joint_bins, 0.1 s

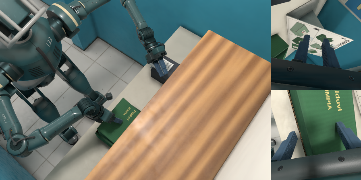R joints 84 24 -84 98 -103 70 -19, 491 20 117, 24 35 -91, 97 2 26, 81. L joints 64 82 -76 108 -91 13 111, 552 336 161, 82 -42 -39, 51 24 82, 26. Torso joints 344. Base. Camera 936 -243 1362, -32 31 -89, 78 63 -6

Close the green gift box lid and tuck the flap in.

128 128 128 128 128 128 128 188 128 128 128 128 130 128 126 60 128 128 128 128
